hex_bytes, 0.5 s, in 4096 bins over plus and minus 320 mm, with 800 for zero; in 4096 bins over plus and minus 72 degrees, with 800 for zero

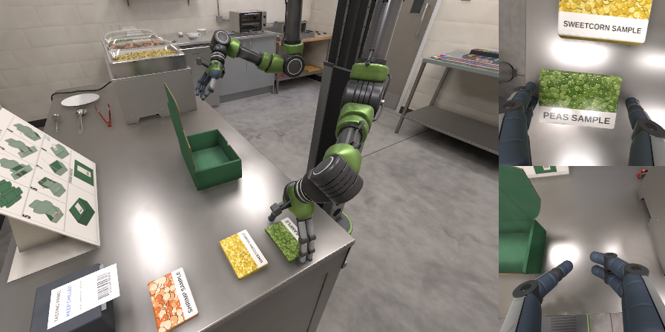R -208 366 1000, -51 81 -29, -49 0 87, 25, tips 0 -22 145, 12 20 146, -12 21 147. L 93 521 390, -17 98 -12, -49 3 87, 126, tips 0 75 146, 12 -74 147, -12 -74 147. Base. Camera 537, -1 60 80, 100 1 0

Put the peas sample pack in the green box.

800800800800800800CBB8008008008008008008008008008008028007FB7FF8002388007B180080084B7FF80084A7FE800800800
